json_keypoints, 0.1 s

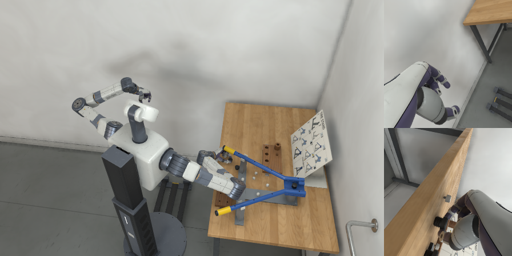R 513 -289 826, 36 -79 -50, 91 42 0, 13, tips 15 27 124, 15 65 125, 7 45 63, -10 43 56, -22 42 51. L 441 319 1083, 0 0 -100, -99 15 0, 24, tips 15 -19 124, 15 -74 125, 6 -43 74, -10 -40 66, -21 -39 60. Base. Camera -718 -882 2425, 58 42 -70, 56 -83 -3
{"right": {"points": [469.0, -195.0, 886.0, 497.9, -296.1, 825.9, 527.7, -282.3, 826.0], "thumb": [15.4, 27.2, 123.8], "index": [15.2, 65.4, 125.2], "middle": [6.9, 44.8, 62.7], "ring": [-10.4, 43.3, 55.6], "little": [-22.1, 42.0, 51.1]}, "left": {"points": [441.0, 319.0, 1203.4, 419.0, 322.7, 1083.4, 462.5, 316.1, 1083.3], "thumb": [14.6, -19.4, 124.5], "index": [15.3, -73.6, 125.2], "middle": [6.3, -43.4, 74.2], "ring": [-10.0, -39.9, 65.5], "little": [-21.1, -38.6, 59.7]}, "base": [0.0, 0.0, 0.000]}

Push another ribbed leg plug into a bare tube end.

{"right": {"points": [469.4, -193.9, 886.6, 503.8, -292.3, 826.4, 522.0, -283.9, 826.4], "thumb": [16.1, 38.2, 121.1], "index": [16.9, 53.5, 122.1], "middle": [6.9, 44.8, 62.6], "ring": [-10.2, 42.8, 55.7], "little": [-21.4, 41.2, 51.4]}, "left": {"points": [441.0, 320.3, 1202.8, 418.9, 323.8, 1082.8, 462.6, 317.2, 1082.7], "thumb": [14.6, -19.6, 124.4], "index": [14.6, -73.8, 125.9], "middle": [6.2, -43.7, 73.7], "ring": [-10.1, -40.0, 65.7], "little": [-20.9, -38.7, 59.2]}, "base": [0.2, 0.1, 0.000]}
